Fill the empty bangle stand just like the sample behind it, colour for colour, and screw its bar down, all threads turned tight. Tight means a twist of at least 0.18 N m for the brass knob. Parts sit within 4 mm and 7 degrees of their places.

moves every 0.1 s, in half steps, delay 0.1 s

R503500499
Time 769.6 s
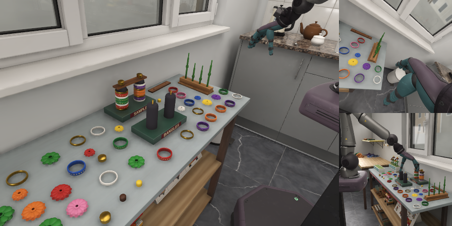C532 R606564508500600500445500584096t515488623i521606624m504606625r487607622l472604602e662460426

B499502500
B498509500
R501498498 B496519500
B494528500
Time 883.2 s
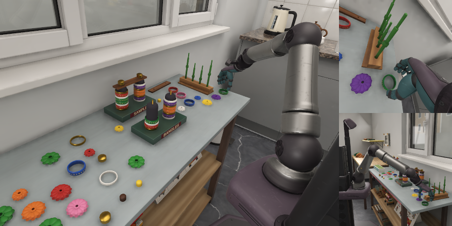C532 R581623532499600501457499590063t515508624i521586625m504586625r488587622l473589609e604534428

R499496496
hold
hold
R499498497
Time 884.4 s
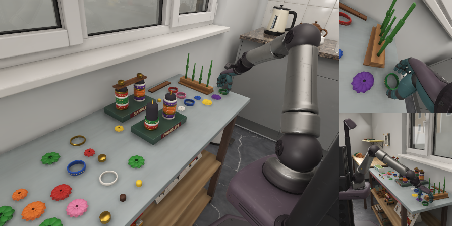C532 R581628531500600501457499590058t515510625i521584625m504584625r488584622l473586610e604535429

R499516497t500504500i500495500m500495500r500495500l500498499
Rt500499500i500499500m500498500l500499500
R501502498t500503500i500499500r500496500l500498500
hold
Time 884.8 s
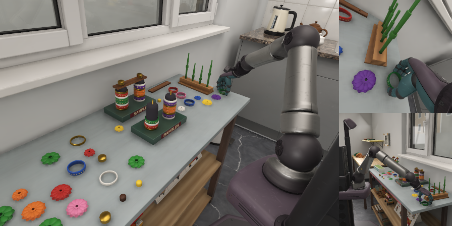C532 R581631531500600501457499590050t515514625i521579625m504580626r488578622l473580609e605536431

Rt500505500i500498500m500499500r500497500l500497500
hold
R501492498m500498500
R501478498i500498500r500499500l500499500
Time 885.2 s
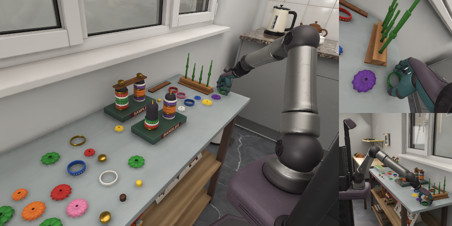C532 R581631531500600501457499590049t515515625i521578625m504580626r488575622l473577609e605536431

R500448500500498500500t500504499m500497499r500499500l500499500
R500412500
R499384497l500499500
R499370496500496500500
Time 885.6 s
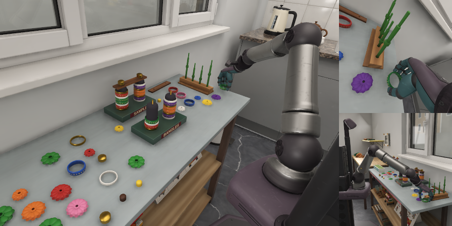C532 R581622531500600501456499590048t515515624i521578625m504579625r488574622l473576609e604534428

R495364490
R489362484500496500500
R477366469500496500500
R465376454500494500500
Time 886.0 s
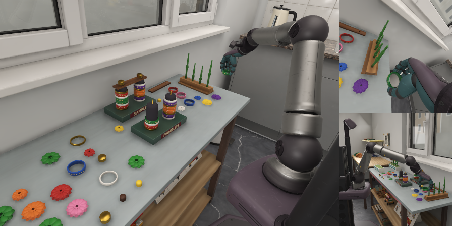C532 R580599529499600501454499589048t515515624i521578625m504579625r488574622l472575609e602528421

R449392439500494500500
R437410424500494500500
R424434411500494500500
R417456401498494499500
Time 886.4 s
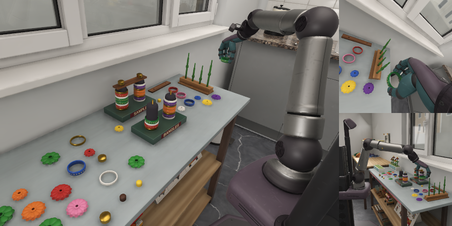C532 R571581519500600501451499587048t515515624i521578625m504579625r488574622l472575609e599522410

R414474398498492499500
R413486395
R411494394500494500500
R411500394500494500500
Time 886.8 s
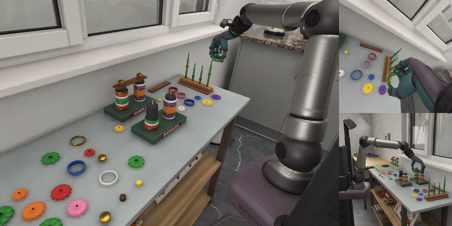C532 R555576502500600501448499586048t515515624i521578625m504579625r488574622l472575609e596516396

R411502394500492500500
R413504395
R413506395500494500500
R411510394500494500500
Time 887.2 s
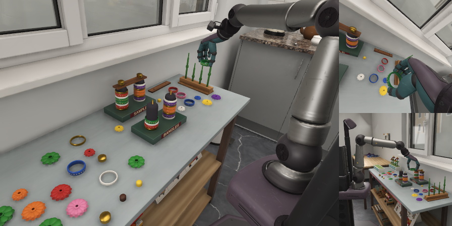C532 R540577484500600501445499584048t515515624i521578625m504579625r488574622l472575609e595513384

R411512394497492501500
R412514397
R414518398500494500500
R414522398500494500500
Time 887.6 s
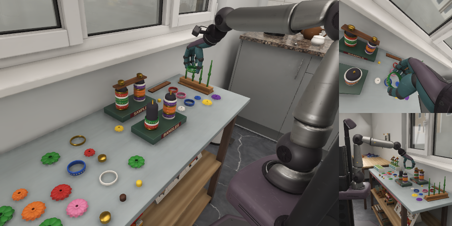C532 R524579466500600500442500581048t515515624i521578625m504579625r488574622l472575609e595512377

R412524397500492500500
R412526397
R414528398500494500500
R416530398500494500500
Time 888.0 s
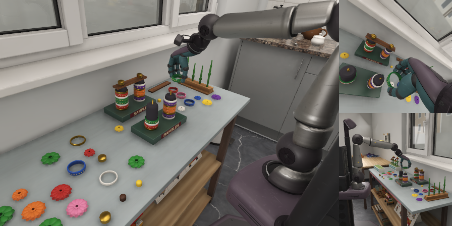C532 R508584448500600501439500579048t515515624i521578625m504579625r488574622l472575609e595512375

R417530401499494502500
R418532403499494502500
R429528415499494502500
R448520436
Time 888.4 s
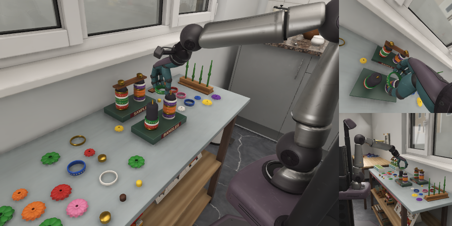C532 R493589432500600501436499577048t515515624i521578625m504579625r488574622l472575609e592512377

R469510460
R485504480
Rt499504500m501498500
hold
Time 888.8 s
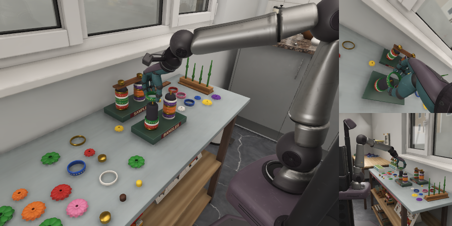C532 R487591425500600501435499576048t515515624i521578625m504579625r488574622l472575609e588513380

hold
hold
hold
R504498501
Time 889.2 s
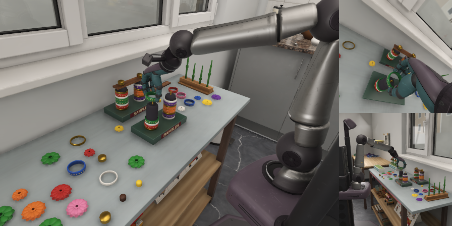C532 R487592425499600500435499576048t514515624i521578625m504580625r488574622l472575609e588513380

R506498502
hold
hold
hold
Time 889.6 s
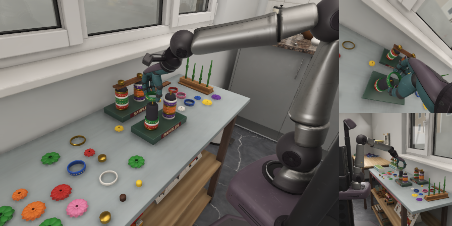C532 R487591425499600500435499576048t514515624i521578625m504580625r488574622l472575609e588513380

R502506501
R502516501
R500534500
R500546500
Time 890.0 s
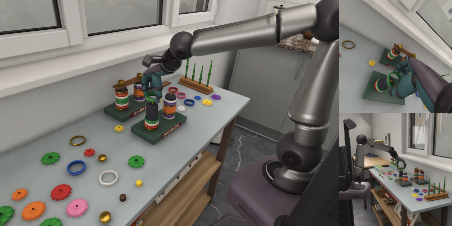C532 R487593425499600501435499576048t514515624i521578625m504580625r488574622l472575609e588513380

R502556501
R502560501t501504500
R504566501
R502566501500500500500t501503500m500498500e475508525
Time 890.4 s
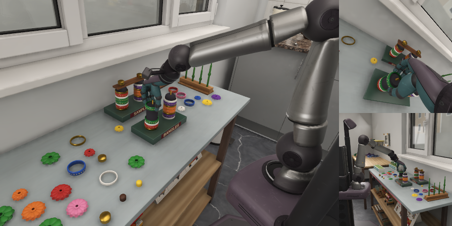C532 R487603425499600500435499576048t515515625i521578625m504580625r488574622l472575609e585514382

R503554499t500501500i500499500m500499500
R503536499t499499500i500501500m500501500r500501500l500501500
R503518499t499497500i500504500m500504500r500504500l500504500
Rt499495500i500506500m500506500r500506500l500506500
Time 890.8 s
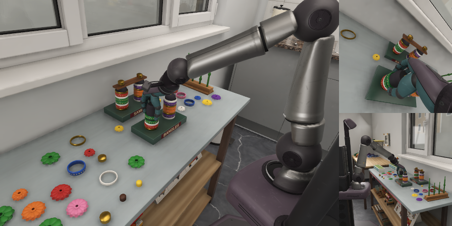C532 R487612425500600500435500576050t515514625i521579626m504580626r488574622l472576609e581515386

Rt500492500i500507500m500507500r500513500l501509500
Rt500494500m500503500r500510500
Rt500497500
Rl500502500
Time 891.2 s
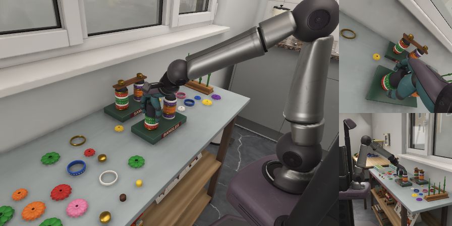C532 R487613425500600500435499576064t515507625i521586626m504587626r488586622l473585609e581515386

R502492501500498500500l500502500
R502478501
R494462492500494500500l499502500
R479448480500488500500
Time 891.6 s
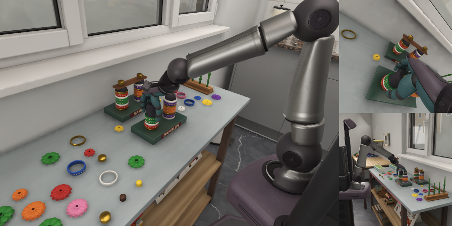C532 R487611425500600500434500575064t514507625i522586626m504586626r488587622l473587609e581515386

R456450460500480500500l500501500
R434462440500476500500
R422478419500472500500
R419492408500468500500
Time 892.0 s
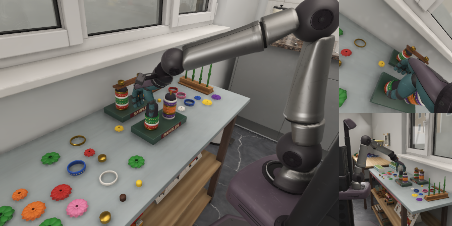C532 R479603418500600500426500568064t514507625i521586626m504586626r488587622l473589609e581515386

R429508396500466500500
R446524389499468502500
R463538384499468502500
R478548383499468502500
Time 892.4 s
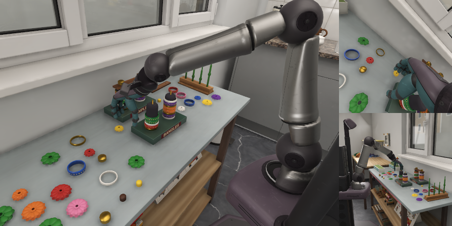C532 R466605400500600500415500552064t514507625i521586626m504586626r488587622l473589609e573517388

R486554384500468500500
R490556385500470500500
R489556387500472500500e454516491
R490554391499472502500e453518491
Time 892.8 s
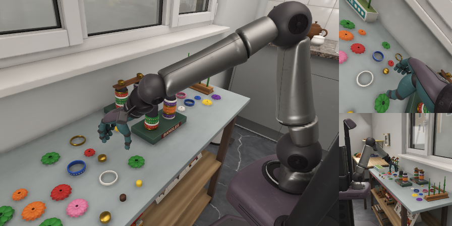C532 R463615380500600501406500535064t514507625i521586626m504586626r488587622l473589609e567519387

R491546406499476502500
R496534431499482502500
R499520458500488500500
R501508479
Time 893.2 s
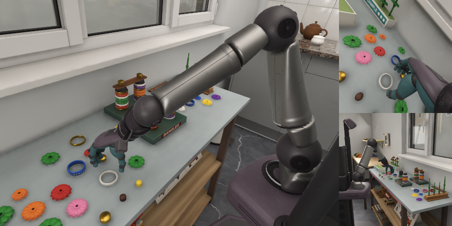C532 R461623365499600501403499522064t514507625i521586626m504586626r488587622l473589609e560522385

hold
hold
R502498501
hold
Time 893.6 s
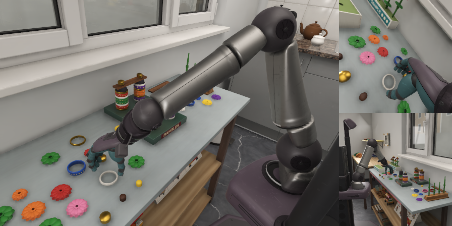C532 R461623364500600501402500520064t514507625i521586626m504586626r488587622l473589609e558522384

R502500501
R502506501
R503516499
R503532499
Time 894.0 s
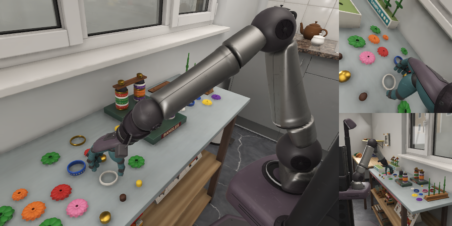C532 R461624364500600501402500520064t514507625i521586626m504586626r488587622l473589609e558522384

R501544496t501505500i500494500m500495500r500495500l500497500
R501544498t501510500i500490500r500490500l500490500
R503534499i500495500m500495500r500495500
R503518499t500503500i500495500m500495500r500495500l500498499
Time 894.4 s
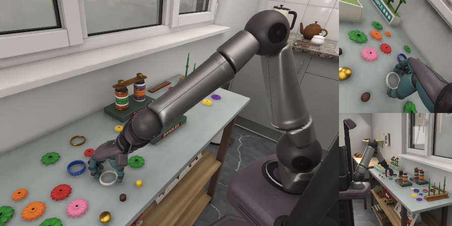C532 R461631363500600501402500520052t515513625i521579626m504582626r488580622l473582610e555524383

R502510501t500503500m500495500l500499500
R497510503t500503500
R492510504m500499500r500496500l500495500
R494506504m500501500
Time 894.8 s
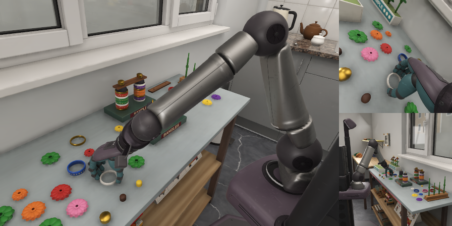C532 R460631363500600500402500520050t515512625i521576626m504578625r488577622l473579609e554525383

R497502503t501507500m500501500r500496500l500496500
R499500502t501507499i500501500m499500500
hold
Ri499499500m500498500r500498500l500499500
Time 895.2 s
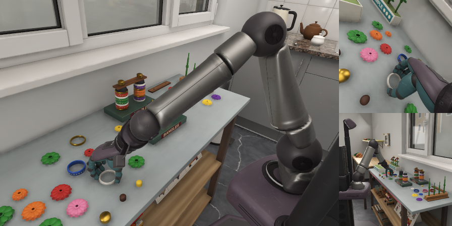C532 R459631363500600500402500520048t515513625i521575625m504578625r488573622l473575609e553525383

hold
hold
R502486501
R503466503500502500500t499504500
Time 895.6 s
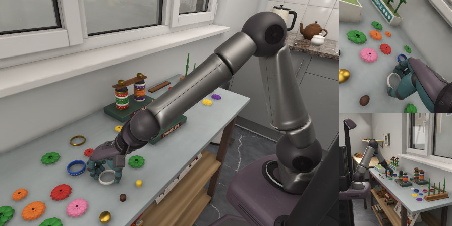C532 R459631363499600501402499520048t515514624i521575625m504578625r488572622l473574609e553525383

R508434513
R516410528500504500500
R528402556500504500500
R537406578500506500500
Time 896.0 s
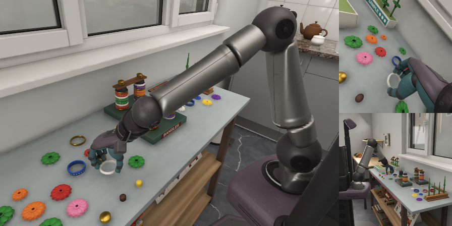C532 R461620367499600501402499522048t515514624i521576625m504578626r488572622l473574609e559522385

R546416596500506500500
R549424601500506500500
R550428603
R550428603500506500500
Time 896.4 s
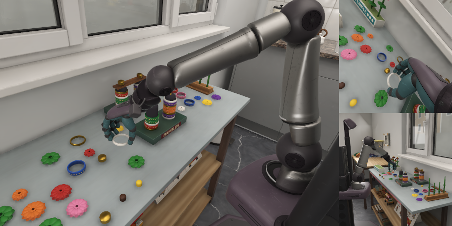C532 R468606383499600501403499526048t515514624i521576625m504578626r488572622l473574609e574517388

R549426605500506500500e570486498
R549428605500506500500
R551434608501506498500
R552444610501506498500
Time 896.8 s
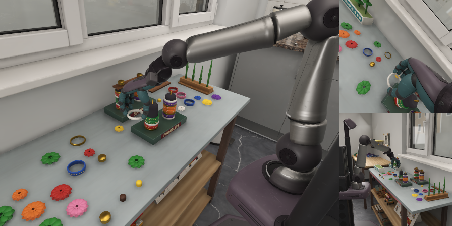C532 R476594401499600500404499529048t515514624i521576625m504578626r488572622l473574609e586514387

R552468610500506500500
R551492606500506500500
R543510586
R530516561
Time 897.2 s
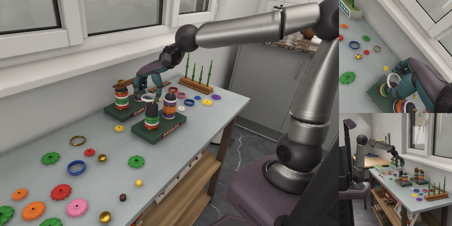C532 R485589419500600500405500532048t515514624i521576625m504578626r488572622l473574609e593513385

R517512531
R508506513
hold
hold
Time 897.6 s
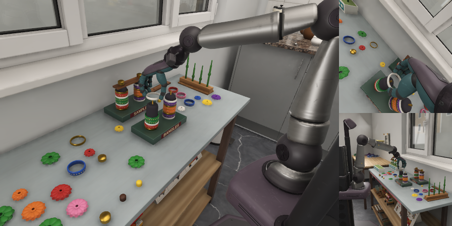C532 R488591425500600500406500533048t515514624i521576625m504578626r488572622l473574609e594513387

hold
R501504498
R501514496
R499530496
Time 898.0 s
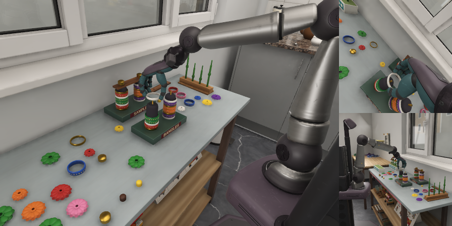C532 R488592425500600501406500533048t515514624i521576625m504578626r488572622l473574609e593514387

R499542496
R499548496
R501550498
R503554499
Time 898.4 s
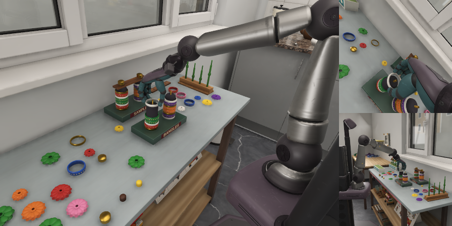C532 R487599424500600501406500533048t515514624i521576625m504578626r488572622l473574609e592514390

R503554499i500498500
R503544499t500501500i500499500m500499500
R503530499t500499500i500501500m500501500r500501500l500501500
R502516501t500497500i500504500m500503500r500504500l500504500
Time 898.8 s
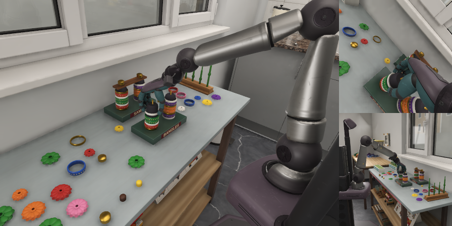C532 R487608424500600501406500533048t515513624i521576626m504578626r488572622l473574609e589515393

Rt500495500i500506500m500506500r500506500l500506500
Rt500493500i500510500m500507500r500513500l500513500
Rt500496500r500512500l500511500
hold
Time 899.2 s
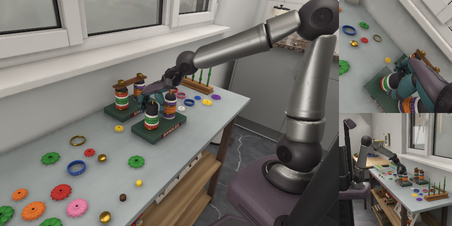C532 R487609424500600501406500533061t515508624i521584626m504585626r488581622l472585610e588516394

Ri500501500r500503499
R503490499500502500500
R503476499500504500500
R504450506500508500500
